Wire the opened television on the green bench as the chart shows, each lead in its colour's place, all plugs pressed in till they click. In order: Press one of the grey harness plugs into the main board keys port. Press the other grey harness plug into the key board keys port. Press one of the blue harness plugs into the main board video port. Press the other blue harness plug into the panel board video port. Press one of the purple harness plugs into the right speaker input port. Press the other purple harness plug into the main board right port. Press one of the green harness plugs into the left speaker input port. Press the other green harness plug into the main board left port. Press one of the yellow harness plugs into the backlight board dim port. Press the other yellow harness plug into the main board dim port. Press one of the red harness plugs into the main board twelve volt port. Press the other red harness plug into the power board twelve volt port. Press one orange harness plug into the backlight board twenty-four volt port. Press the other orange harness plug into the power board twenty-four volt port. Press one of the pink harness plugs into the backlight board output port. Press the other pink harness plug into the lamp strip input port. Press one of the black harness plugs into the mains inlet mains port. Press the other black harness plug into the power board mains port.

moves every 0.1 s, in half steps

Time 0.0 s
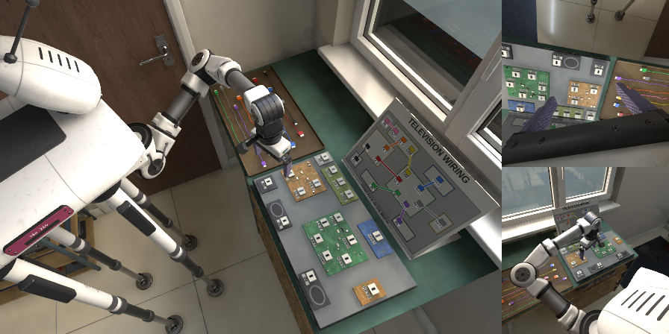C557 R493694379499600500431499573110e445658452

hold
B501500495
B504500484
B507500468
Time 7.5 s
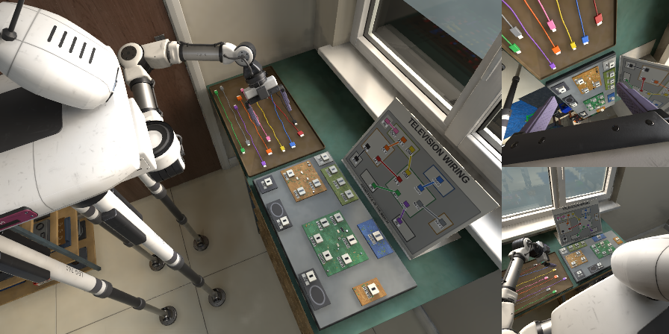C557 R494702434532584455594480529110e385651459

R413514556472498518500e449522487
R422508545475498512500e457522488
R431502536477500508500e461520488
R441500527480500504500e469514489
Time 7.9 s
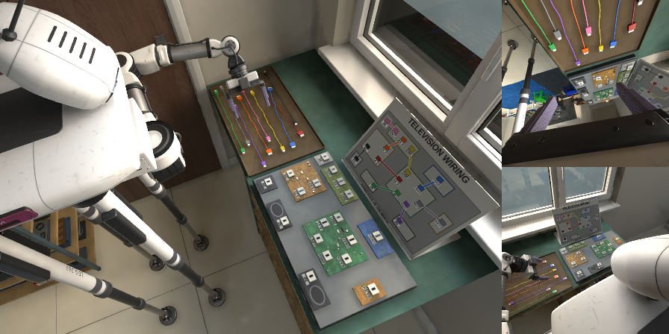C557 R476703443525576439595495532110e374656456

R452500520484500503500e475510490
R463498515488500503500e483508492
R475498510490500501500e488506495
R486500505
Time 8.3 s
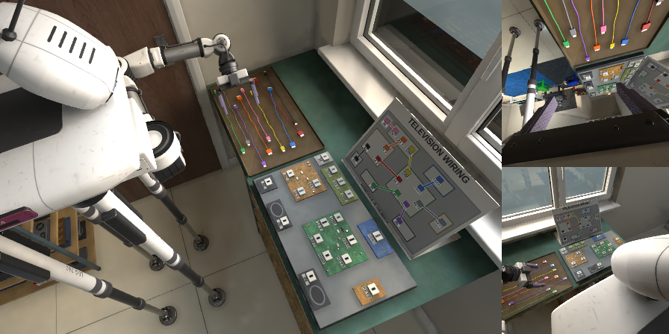C557 R468703447524569432595500533110e370658454

R496500502498500500500
hold
hold
hold
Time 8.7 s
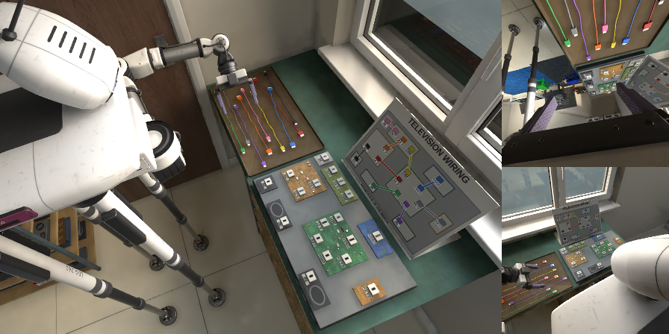C557 R467703447524568431595500533110e369658454

R500512502500500500460e496524504
R500528502500500500460e495544508
R500548500500500500460e497546508
R500566500e497540506
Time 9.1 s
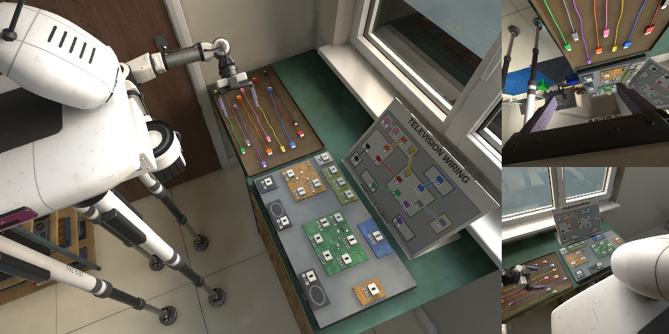C557 R467709447524568431595500533110e369665455

R500580500e499544506
R500588500e503544506
R498584500502500500460e504538504
R498574502502500500460e506536505
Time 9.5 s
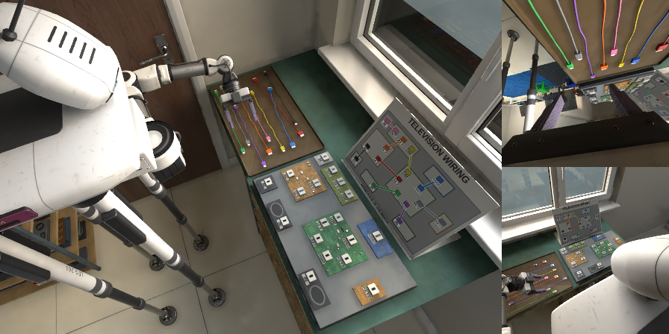C557 R467727447524568431595500532077e369674456

R500556502500500500460e504528504
R500536500500500500463
R500518500
hold
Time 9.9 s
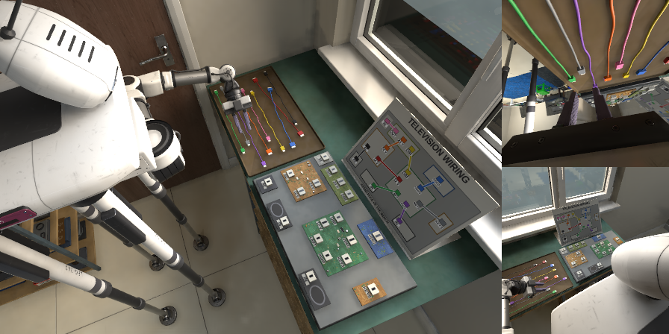C557 R467736447524568431595500532026e370679457

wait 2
R500500500
R500502500
R500510496
R503522492498498500500
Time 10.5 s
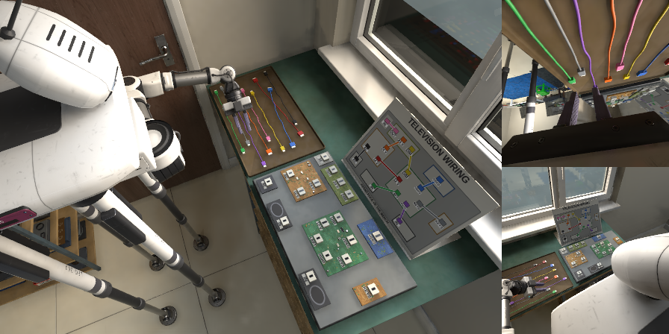C557 R467737447524568431595500532026e370679457

R503536488496496500500
R503546486496496498500e498526498
R503542488496498498500
R501532494
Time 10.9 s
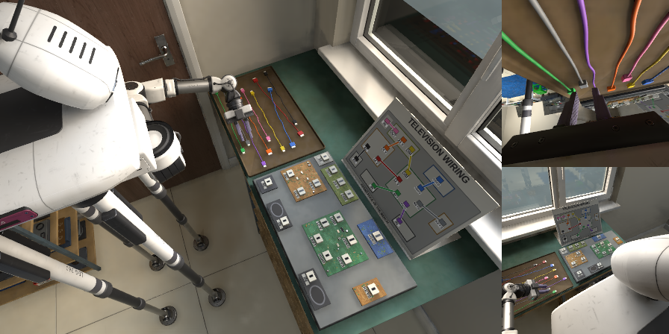C557 R468746444526566429594500534026e370685456

R500522498
R500514500
R500506500
hold
hold
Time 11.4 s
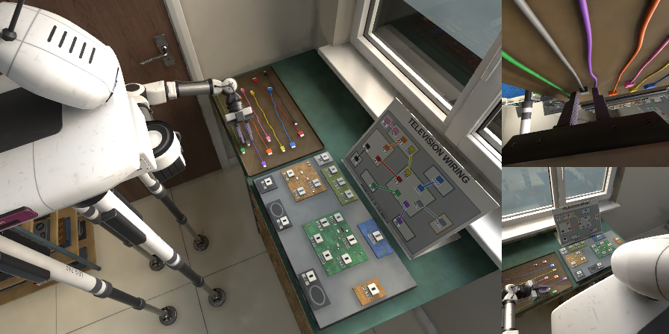C557 R468748444526566429594500534026e370687456

R500500500
R500502500500500500474
hold
hold
hold
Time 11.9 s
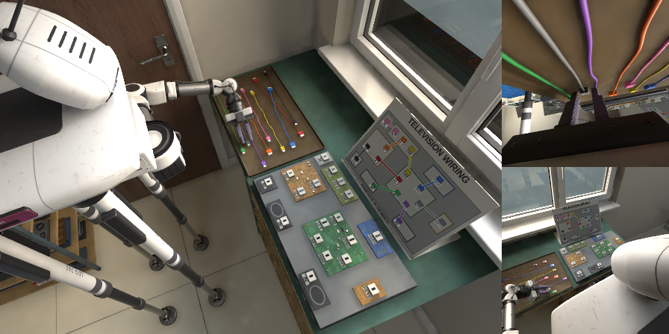C557 R467749444526566429594500534016e370687456

hold
hold
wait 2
R500488498502500502500
R500476498504500502500
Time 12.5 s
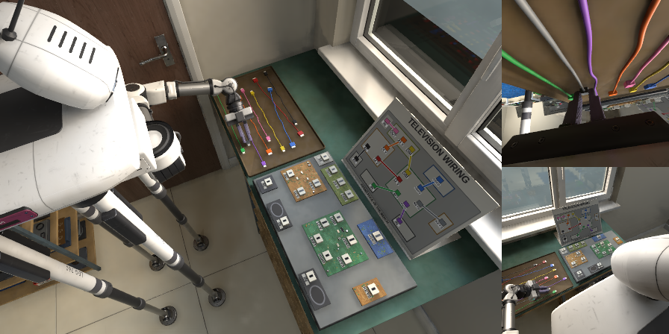C557 R468748444526566430594500534014e370687456

R503458492508500503500e498460502
R508444481512500503500e498444502
R519436462518500506500e506430503
R527438442521500508500
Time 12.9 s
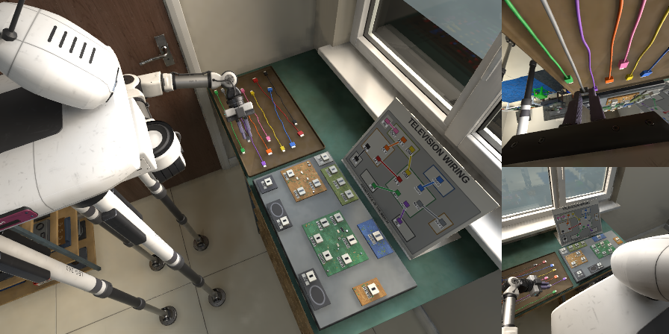C557 R470736439523573436594500534014e370675457

R535446425523500510500
R540448415523500508500e543416508
R540452411523500508500e556408507
R540452409523500508500e570426508
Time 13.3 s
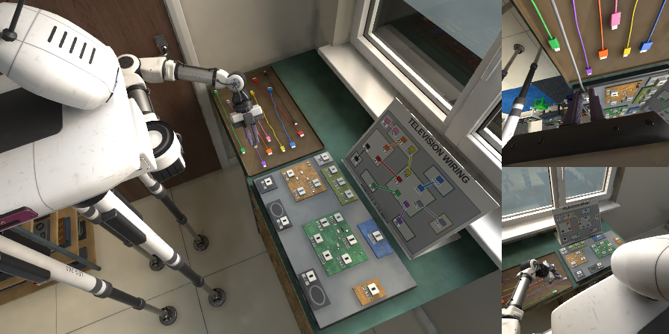C557 R478725422518585451594500534014e379657458

R542452409523500508500e581456515
R542454409523500508500e595472518
R542454409523498508500e613488520
R542452409525498508500e631492514
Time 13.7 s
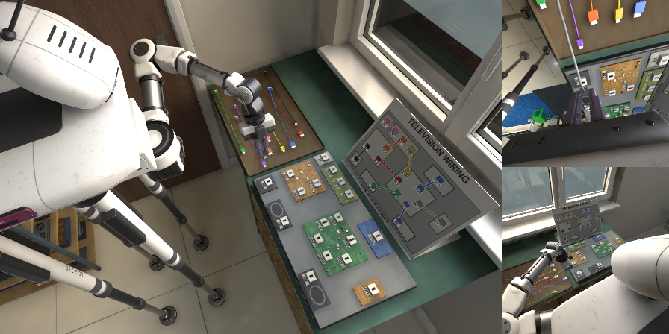C557 R487715402512594468594500535014e400649462

R542452409523500508500e648496503
R540452409523500508500e658492488
R540452411523500508500e669498469
R542454409523500508500e669496451
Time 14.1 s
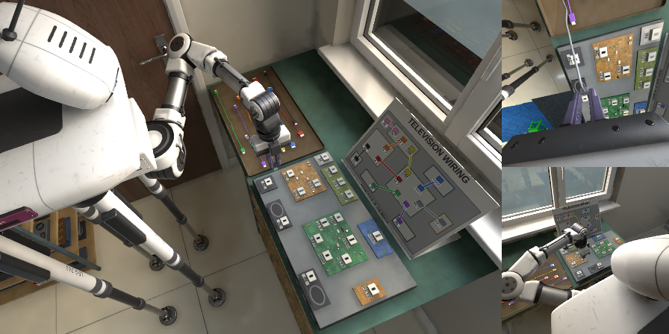C557 R496704382505599486594500534014e434648460

R542458409523498508500e663490428
R540464407525498510500e652486411
R536476407525500510500e638484398
R535488405525502508500
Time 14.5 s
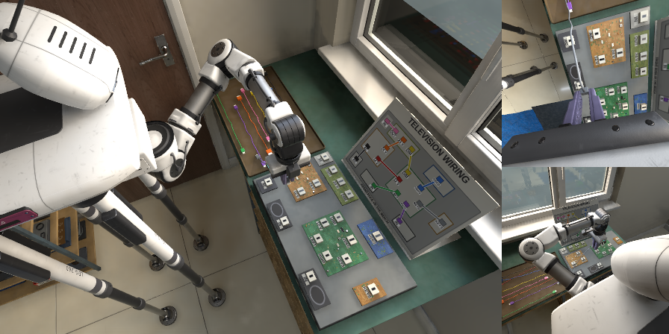C557 R504697363497600504594501535014e467645441

R535496405523502508500
R535500405523500508500
R535504405523500508500e570480366
R536506407523500508500
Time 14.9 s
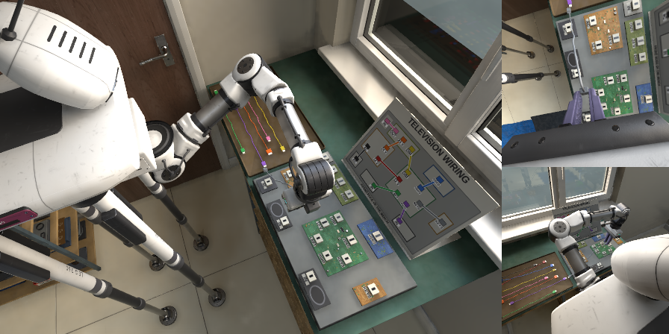C557 R512697342490597523594501535014e486640413

R541512417524500506500
R548524430525502508500e541518373
R559540447525502508500e531524380
R566550460523500508500e526538388
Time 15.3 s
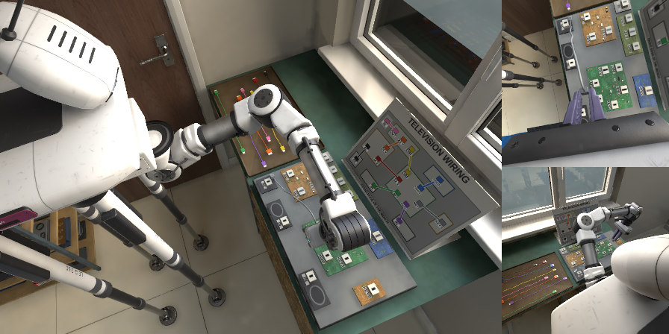C557 R523701327484590541594501535014e496643385

R573558468523500508500e522556393
R577564475523502508500e512556387
R572568478523502508500e499552377
R566566480522502506500e487556374
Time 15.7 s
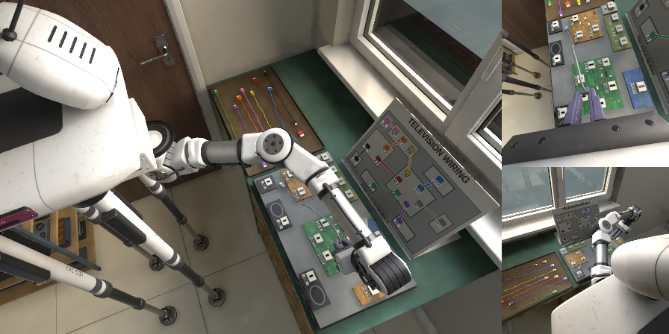C557 R538714320478580556593501536014e498655360

R552566485516502503500e481558396
R535562491510502501500e487560425
R520550498e494546459
R510538503502500500500
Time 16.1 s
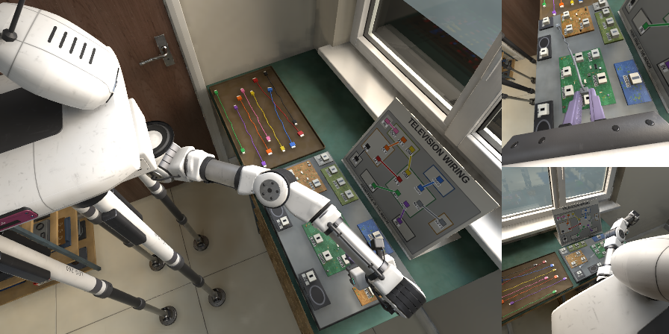C557 R546727318477574563594500535014e495667342

R504520502
hold
hold
hold
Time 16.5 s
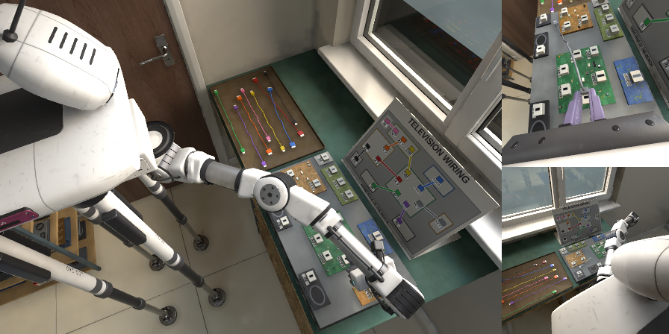C557 R547729318476574563594500535014e495669341

R498516500
R494532495498500502500
R494534495
R498524498
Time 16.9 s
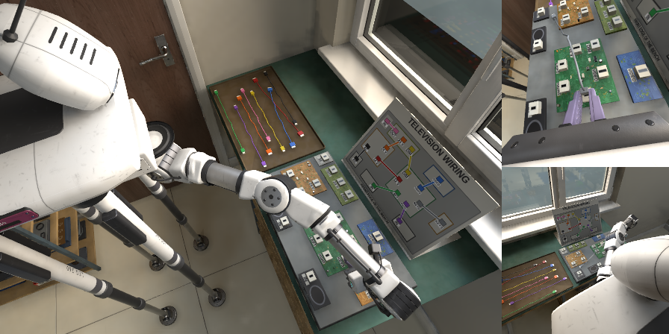C557 R546735317476574562594501535014e496672341

R500516500
R500512500
R494510497
R492510497
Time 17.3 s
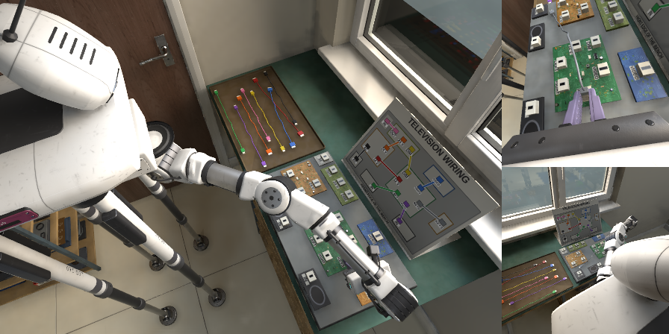C557 R545737317476574562594500535014e496673341

R502510500
R510512505498500502500
R506512503
R500512500
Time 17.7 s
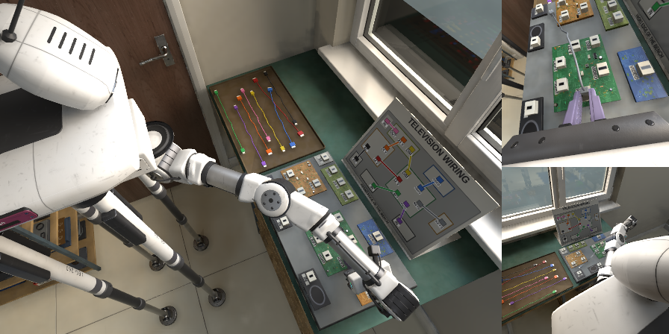C557 R546737317476574562594501535014e495675340

R498512500
hold
hold
R500514502
R500516502
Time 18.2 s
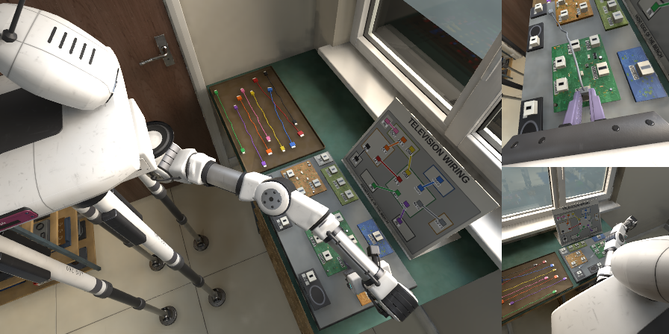C557 R546737317476575562594501535014e495674341

R500520502
R500522502
hold
hold
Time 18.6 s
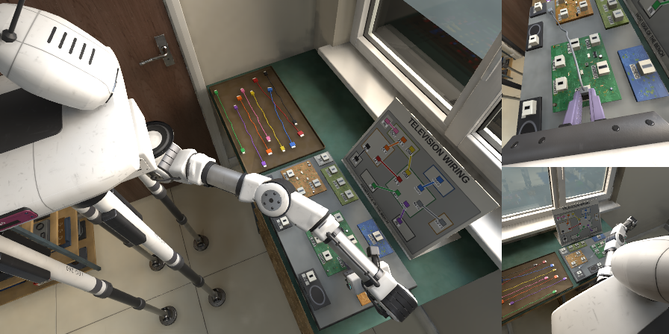C557 R546738317476574562594501535014e495675340

R500510502
R500504502498500500513
hold
R500502502
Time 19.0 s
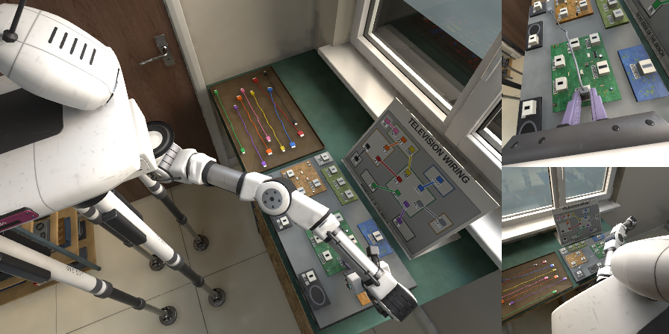C557 R546739317476575562594501535025e496675341

hold
hold
R500500500
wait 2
R497498506
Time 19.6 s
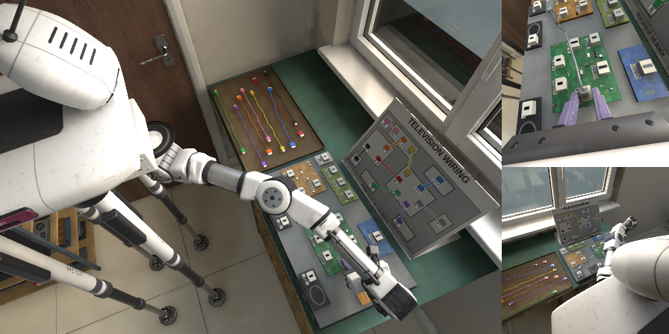C557 R546739317476575562594501535027e496674342

R495496512e507480515
R495496514
R495496512
R497498508500500498500
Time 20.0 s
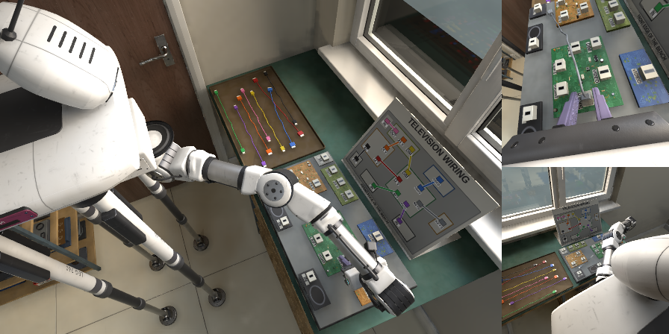C557 R545738320476575562594501535027e497670345

hold
hold
hold
R500500500500500502473
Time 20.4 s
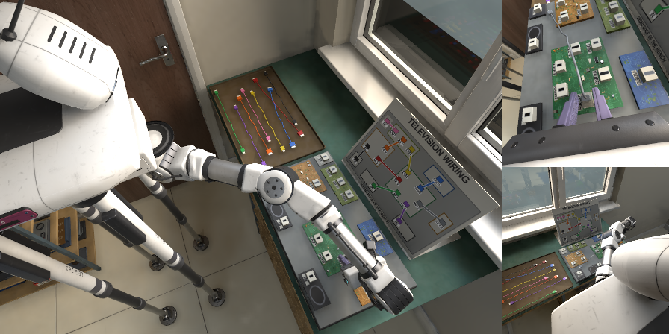C557 R545738320477575562594500535027e497670346

hold
hold
hold
hold
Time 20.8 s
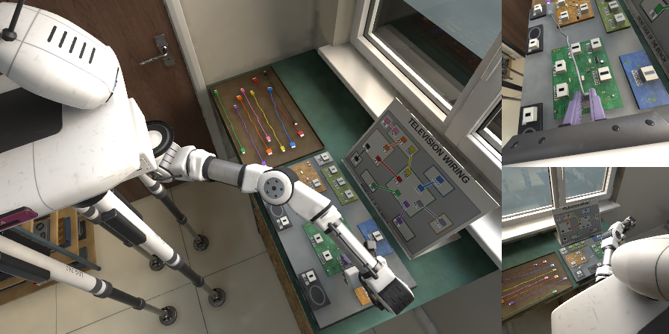C557 R545738320476575562594501535014e497670346

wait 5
R500504502
R500506502
R500512502506500503500
R500516500508500505500
R500520502496500500500
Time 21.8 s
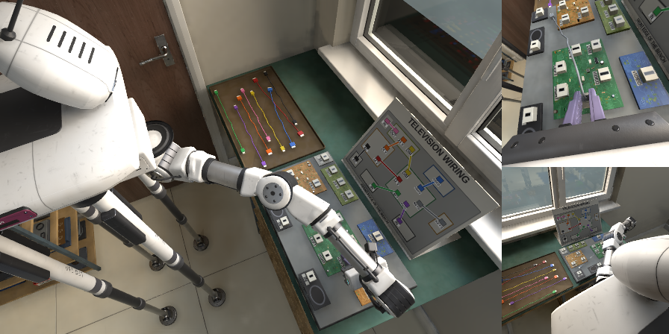C557 R545738320475572564594501535014e496673343

R500524504484500495500
R500526504490500497500
R500526502504500502500
hold
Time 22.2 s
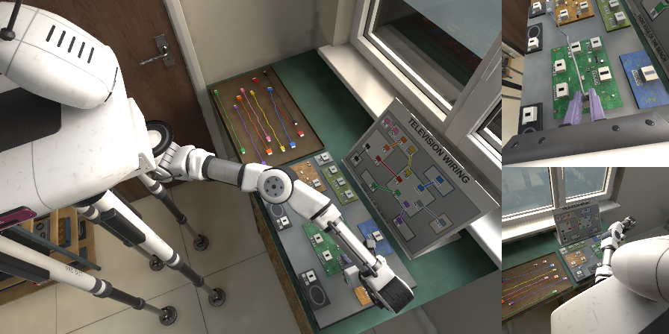C557 R545738320476575562594501535014e497671346

hold
hold
R500514502
R500504502498502500513
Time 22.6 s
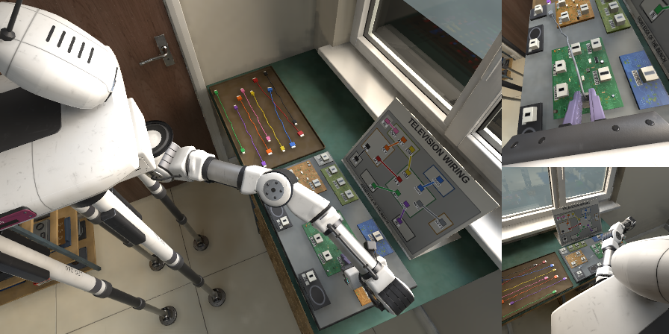C557 R545738320476575562594501535014e497671345

R500502502
R500502502500500500500
hold
hold
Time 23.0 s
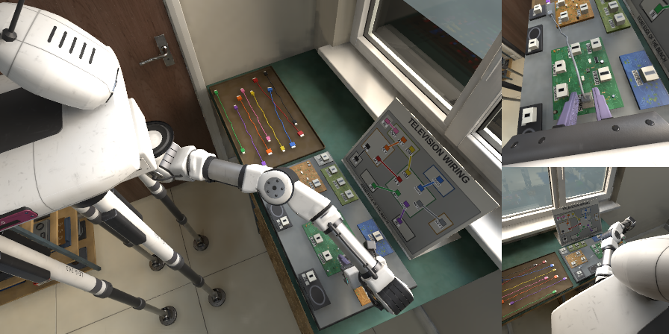C557 R544738320476575562594501535027e497671346

hold
hold
hold
R500490498
R500476498
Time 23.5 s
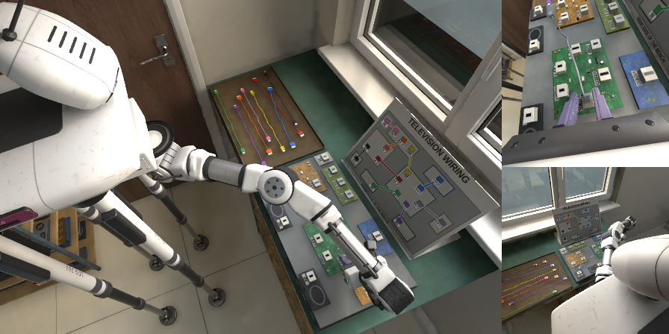C557 R545736320476575562594501535027e497670346

R498460500e498470502
R493448507500498500500e501460514
R482444526e506444543
R466452547502498502500e506432567
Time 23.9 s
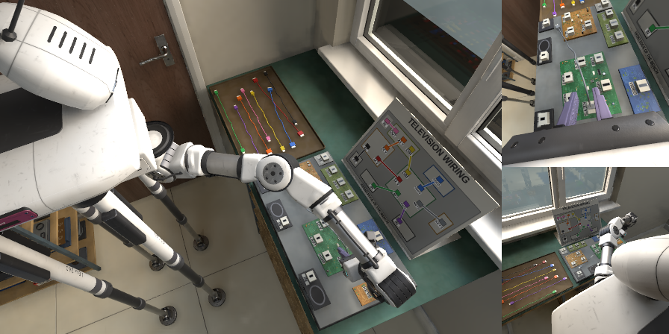C557 R542726324476575562594501535027e498661351

R452466566504496502500e501428584
R441480579e498432594
R436490587502496500500e491436598
R436494591502494500500e491454600
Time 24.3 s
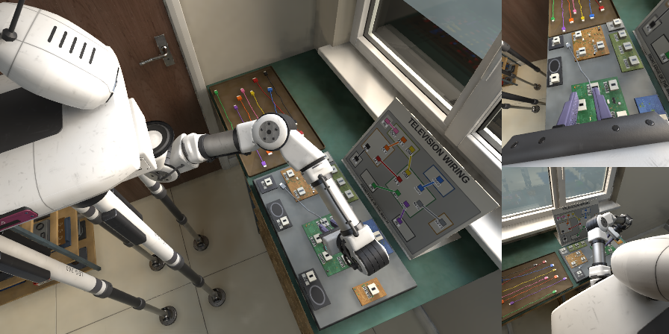C557 R529722341474573563593500538027e497646371

R436498589502494502500e489472601
R436504589502494502500e486478595
R438510587504494502500e486492595
R440518585e484500587
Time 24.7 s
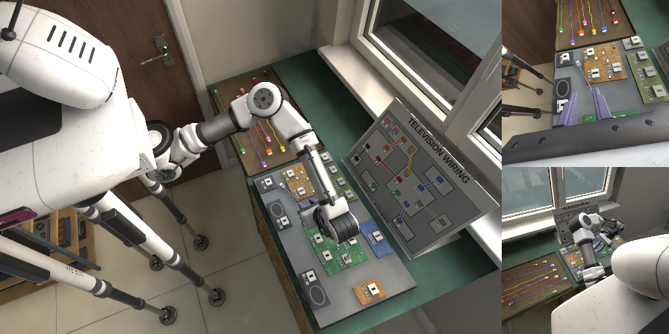C557 R515723360471572564591500541027e494641392

R445530575502496502500e482498571
R452536564502496502500
R466532545e494518544
R479524528502498500500e501530538
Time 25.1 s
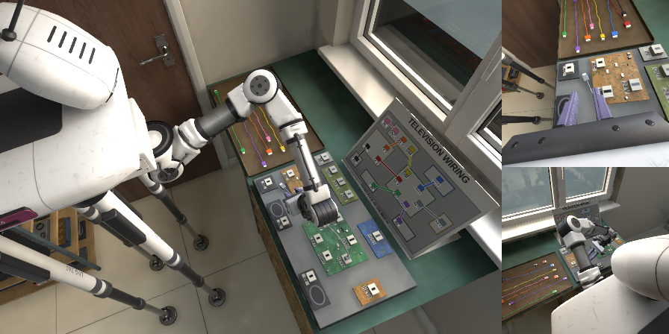C557 R506730373470571564590500543027e491642405

R491512515e502522524
hold
hold
hold
R497506508500496500496
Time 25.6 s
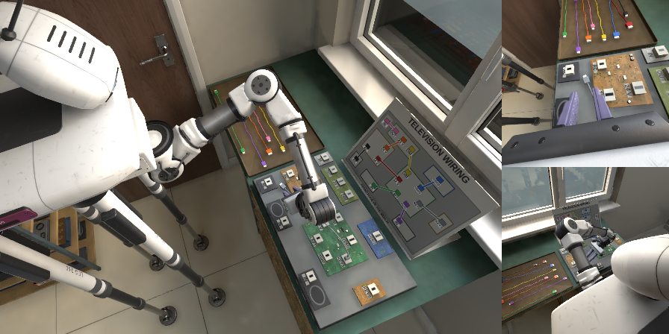C557 R505731374469571564590500543027e491645408

R492512517500492500500
R487518529500486500500
R485524539500482502500
R484528541500480502500
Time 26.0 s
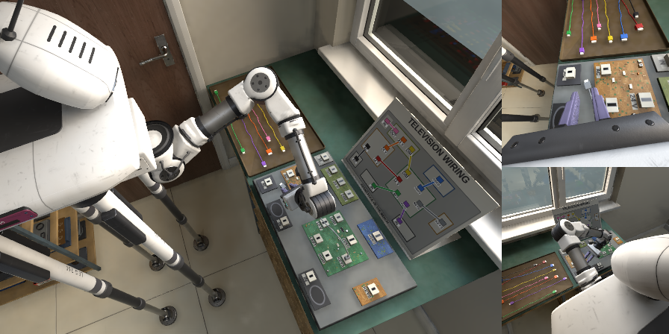C557 R503734380463570561586500552023e490647413

R485528539500482500500e490510527
R490526527500488500500e492506517
R495524514500494500500
R497518506
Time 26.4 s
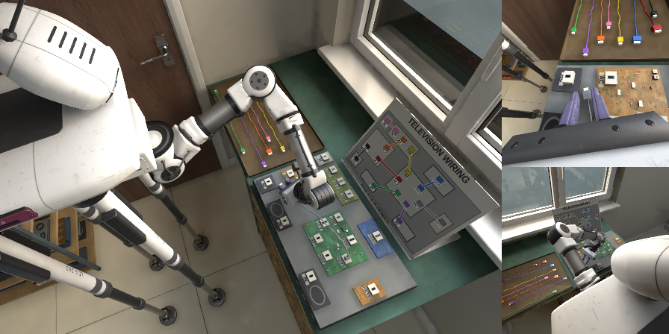C557 R501740386457570557580500560023e488649418

R500512502
hold
R500502500
hold
hold
R500500500500500500477
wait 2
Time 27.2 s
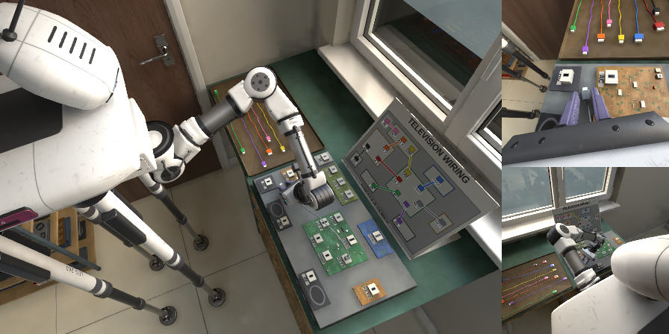C557 R500742386457570557580500560023e489650418

hold
hold
hold
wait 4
R498494498
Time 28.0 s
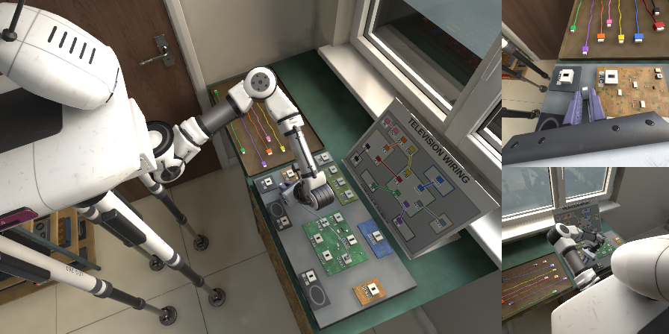C557 R500742386457570557580500560014e489650418

R498486496
R495484492
R491488485
R491500483
